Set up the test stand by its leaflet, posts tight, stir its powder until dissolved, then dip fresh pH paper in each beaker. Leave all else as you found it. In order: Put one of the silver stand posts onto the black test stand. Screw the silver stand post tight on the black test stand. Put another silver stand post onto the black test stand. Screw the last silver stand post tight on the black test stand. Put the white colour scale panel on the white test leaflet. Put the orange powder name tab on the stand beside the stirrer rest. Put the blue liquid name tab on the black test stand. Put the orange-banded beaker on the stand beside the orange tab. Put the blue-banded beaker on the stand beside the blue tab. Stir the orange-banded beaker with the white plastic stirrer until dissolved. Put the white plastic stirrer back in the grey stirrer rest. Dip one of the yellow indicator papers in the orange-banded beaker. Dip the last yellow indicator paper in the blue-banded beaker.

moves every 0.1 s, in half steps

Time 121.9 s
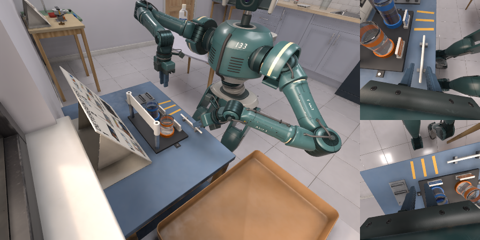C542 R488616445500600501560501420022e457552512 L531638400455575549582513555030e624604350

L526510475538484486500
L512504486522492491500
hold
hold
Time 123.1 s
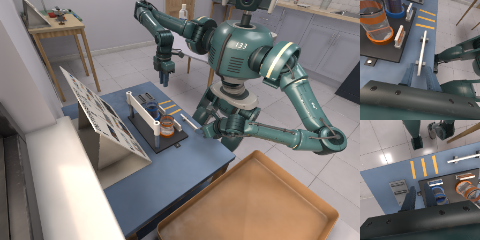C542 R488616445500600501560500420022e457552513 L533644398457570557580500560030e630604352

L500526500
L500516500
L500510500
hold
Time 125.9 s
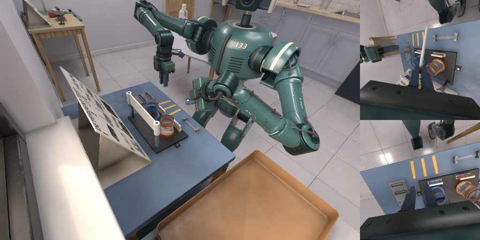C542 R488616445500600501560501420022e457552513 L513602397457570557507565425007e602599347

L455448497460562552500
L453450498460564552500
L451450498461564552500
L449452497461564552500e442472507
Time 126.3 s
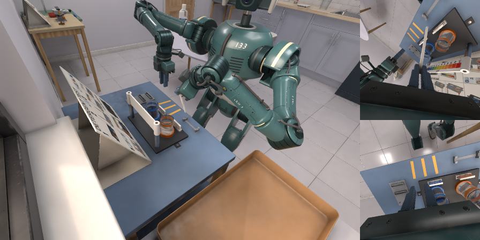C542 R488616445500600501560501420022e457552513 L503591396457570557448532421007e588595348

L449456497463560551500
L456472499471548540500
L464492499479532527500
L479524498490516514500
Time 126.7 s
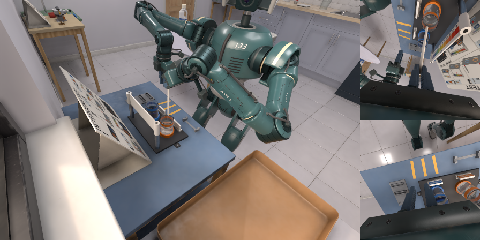C542 R488616445500600501560500420022e457552513 L494586396457570557421501439007e578591350

L493550498
L500558500
L502554499
L500544500
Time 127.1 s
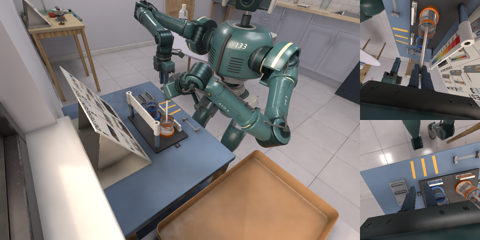C542 R488616445500600501560500420022e457552513 L494598396457570557420500439007e580597351

L500536500
L500530500
L500524500
L500516500
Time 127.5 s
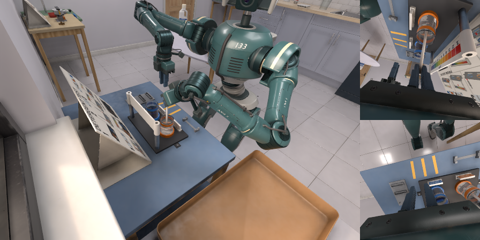C542 R488616445500600501560500420022e457552513 L494604396457570557421500439007e582601352

L500508500
L500504500
hold
hold
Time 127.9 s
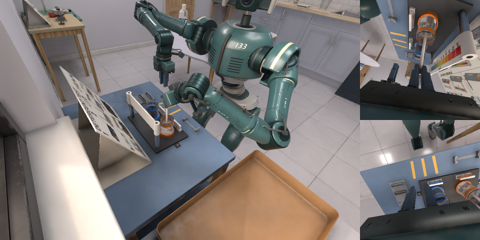C542 R488616445500600501560500420022e457552513 L494605396457570557421500439007e583602352

hold
hold
hold
L522506495
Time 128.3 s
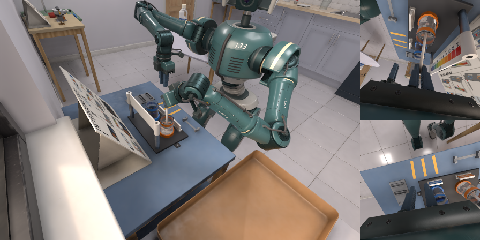C542 R488616445500600501560500420022e457552513 L494605396457570557420500439007e583602352

L536512487
L505508475
L462502472
L449500503
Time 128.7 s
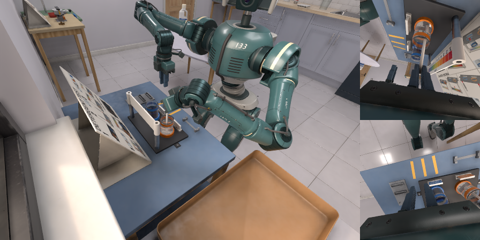C542 R488616445500600501560500420022e457552513 L492607391457570557420501440007e584602352

L464500538498500501500
L503500549
L539500538
L549500497e545502484
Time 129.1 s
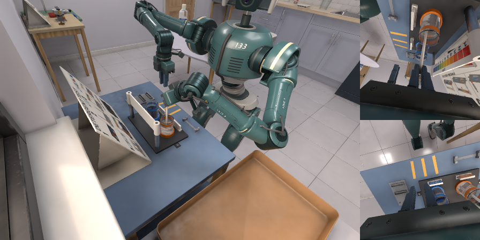C542 R488616445500600501560500420022e457552513 L495607400456570556421499439007e582603353

L538498461
L499500450
L462502464
L449500503
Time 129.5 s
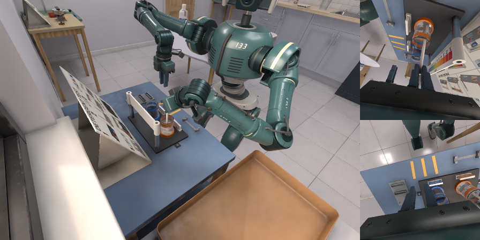C542 R488616445500600501560500420022e457552513 L492607391457570557420500440007e584602351

L462500539
L503500549
L538498536
L549500497
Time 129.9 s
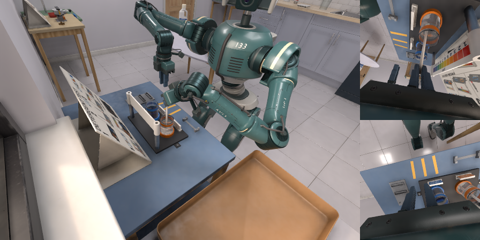C542 R488616445500600501560500420022e457552513 L495607399456570556421499439007e582603353

L538500461
L499500450
L462500464
L449500503
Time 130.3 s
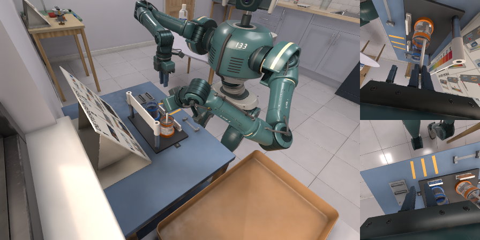C542 R488616445500600501560500420022e457552513 L492607391457570557420500440007e584602351

L462500539
L503500549
L538498536
L549500497
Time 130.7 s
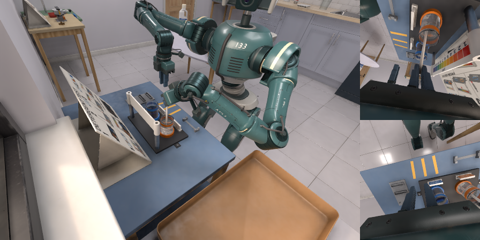C542 R488616445500600501560500420022e457552513 L495606399456570556421499439007e582603353

L538500461
L499502450
L462500464
L449498503
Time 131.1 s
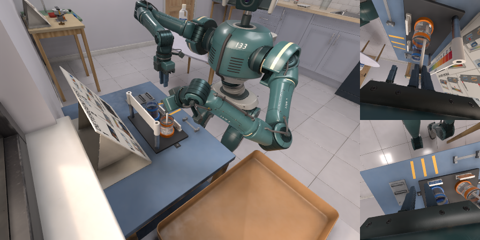C542 R488616445500600501560500420022e457552513 L492607391457570557420500440007e584602352

L462500539e462492512
L503500549e494500502
L539500538
L549500497
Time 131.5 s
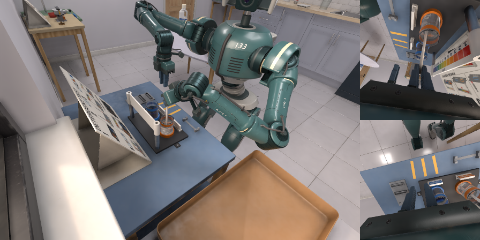C542 R488616445500600501560500420022e457552513 L495607400456570556421499439007e582602352

L538500459
L499500450
L462500464
L449500503
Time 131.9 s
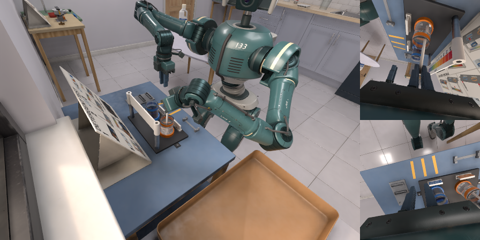C542 R488616445500600501560500420022e457552513 L492606391457570557420500440007e584602351

L462500539
L503500549
L539498538
L549500497
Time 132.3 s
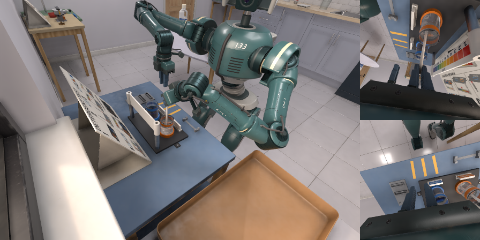C542 R488616445500600501560500420022e457552513 L495606400456570556421499439007e582603353

L538500461
L499500450
L462502464
L449500503
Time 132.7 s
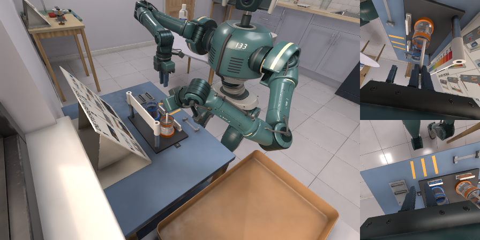C542 R488616445500600501560500420022e457552513 L492607391457570557420500440007e584602351

L462500539
L503500549
L540498536e529506491
L549500495
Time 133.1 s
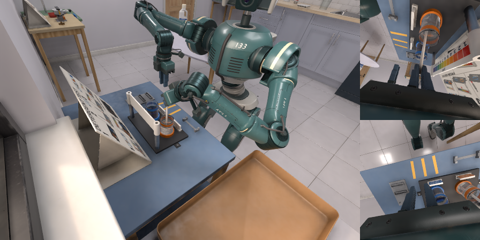C542 R488616445500600501560500420022e457552513 L495606399456570556421499439007e582602352

L536500462
L498500453
L462500464
L451500503
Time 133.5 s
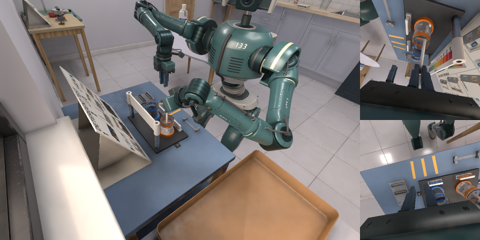C542 R488616445500600501560500420022e457552513 L492606391457570557420500440007e584602351

L464500538
L503500549
L538500536
L549500497
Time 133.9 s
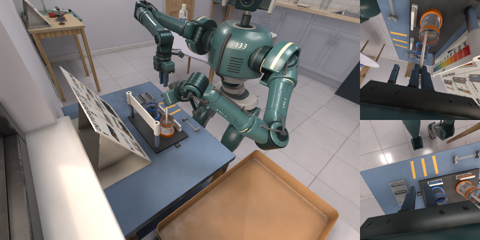C542 R488616445500600501560500420022e457552513 L495607399456570556421499439007e582603353

L537500464
L500500458
L466500473
L469500489
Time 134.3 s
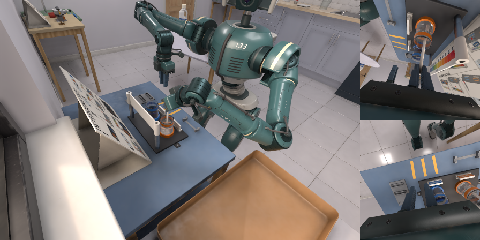C542 R488616445500600501560500420022e457552513 L493607392457570557420500440007e584602352

hold
hold
L500500500
hold
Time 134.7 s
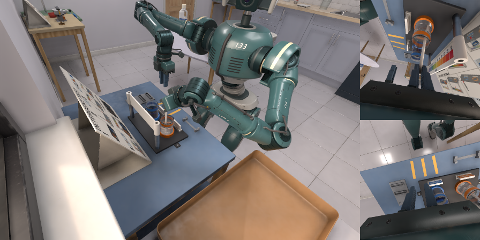C542 R488616445500600501560500420022e457552513 L493607392457570557420500439007e583602352

hold
hold
hold
hold
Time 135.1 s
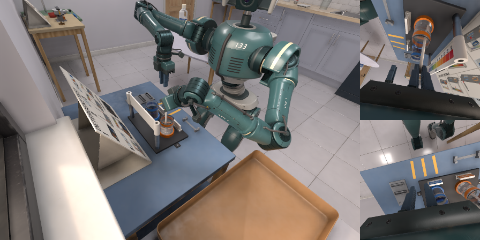C542 R488616445500600501560500420022e457552513 L493607392457570557420500439007e583602352

L482500516
L471500534
L498500542
L537498533
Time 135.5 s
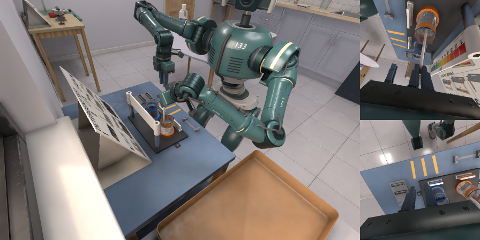C542 R487617445500600501560500420022e457552513 L492607399457570556421500439007e580602353

L551500495e545502484
L538500459
L497500451
L462500464
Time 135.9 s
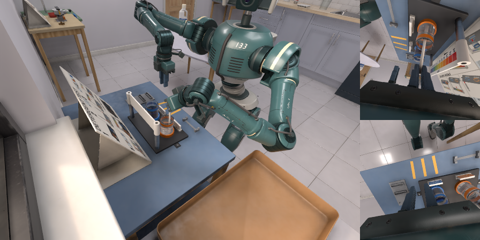C542 R488616445500600501560501420022e457552513 L495607392457570557420500439007e587602351

L451500503
L464500538
L503500549
L539498538
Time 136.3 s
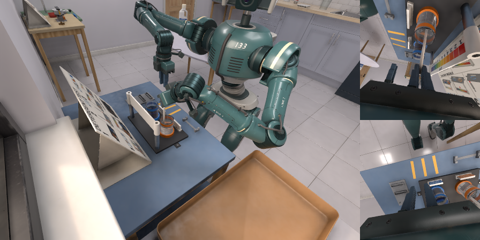C542 R488616445500600501560500420022e457552513 L492607399457570556421500439007e580602353

L549500497
L536500460
L497500451
L462500464
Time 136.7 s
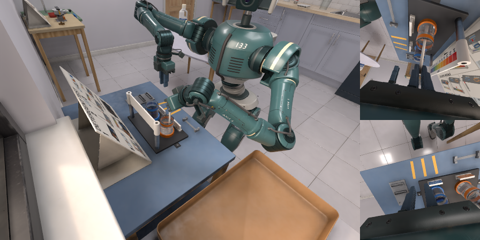C542 R488616445500600501560500420022e457552513 L495606392457570557420500439007e586602351

L451500503
L464500538
L503500549
L539500538
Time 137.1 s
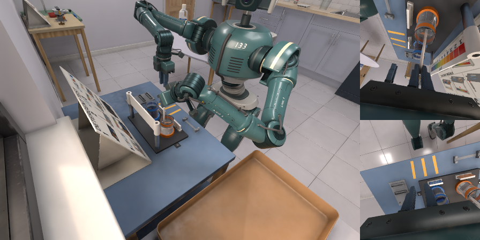C542 R488616445500600501560500420022e457552513 L492607399457570556421500439007e580602353

L549500497
L538498459
L499500450
L462502464e475484501
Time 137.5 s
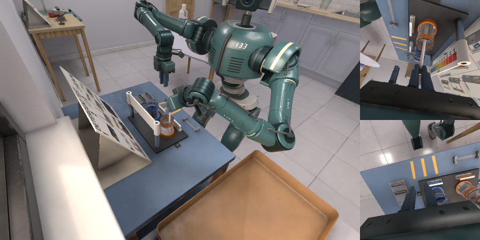C542 R488616445500600501560501420022e457552513 L496607392457570557420500439007e587603351

L449500503
L462500539
L503500549
L539498538
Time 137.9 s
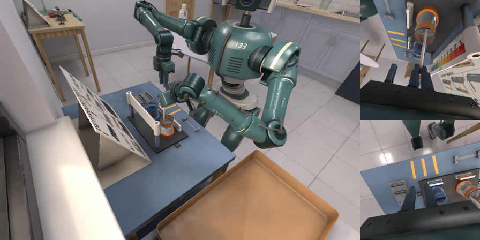C542 R488616445500600501560500420022e457552513 L492607399457570556421500439007e580601353

L549500497
L538500459
L499500450
L462500464
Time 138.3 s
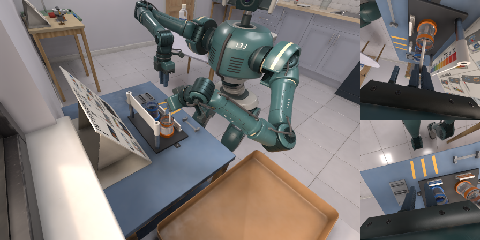C542 R488616445500600501560501420022e457552513 L496606392457570557420500439007e587602351

L449500505
L462500539
L502500547
L538500536
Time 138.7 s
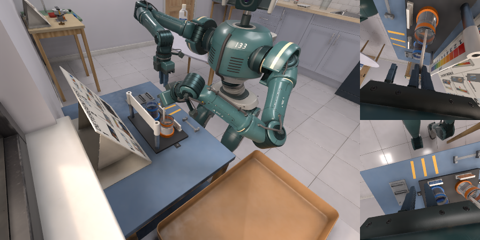C542 R488616445500600501560500420022e457552513 L492607399457570556421500439007e580602353

L549500497
L538500461
L499500450
L462500464
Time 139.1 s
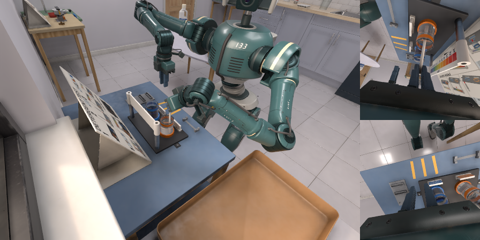C542 R488616445500600501560501420022e457552513 L496606392457570557420500439007e587603351

L449500503
L462500541
L503500549e494500502
L538498536
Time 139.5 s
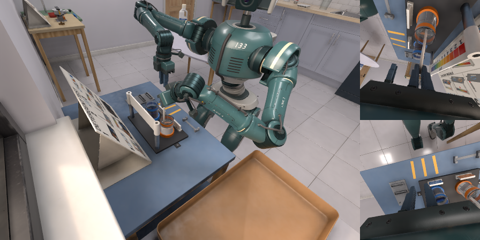C542 R488617445500600501560500420022e457552513 L492607399457570556421500439007e580602353

L549500497
L538500461
L499500450
L461500462
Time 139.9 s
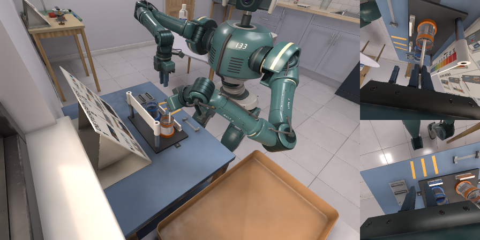C542 R488616445500600501560501420022e457552513 L496606392457570557420500439007e587602351

L449500503
L462500541
L503500549
L538500536
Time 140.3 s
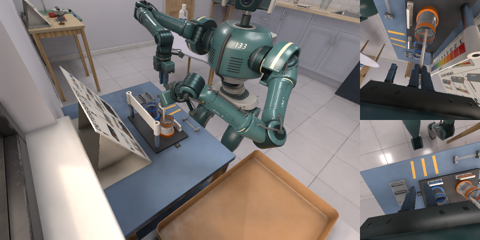C542 R488616445500600501560500420022e457552513 L492607399457570556421500439007e580602353

L549500497
L538500461
L499500450
L462502464
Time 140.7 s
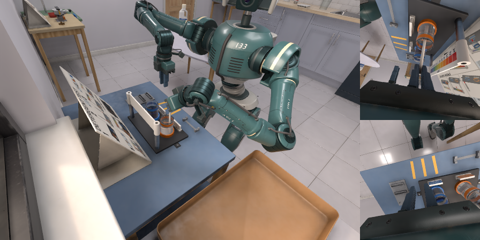C542 R488616445500600501560501420022e457552513 L496606392457570557420500439007e587602351

L449500503
L462500539
L500500542
L533498525
